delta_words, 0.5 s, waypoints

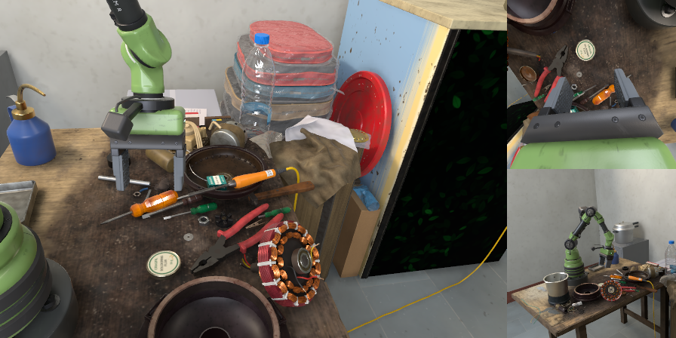R -125 319 432, 3 95 -30, -100 0 -8, 68. Camera 455, 4 56 83, 100 -7 0

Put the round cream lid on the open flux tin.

R right 20 down 79 near 44 tipnear 10 ccw 22 tipright 3
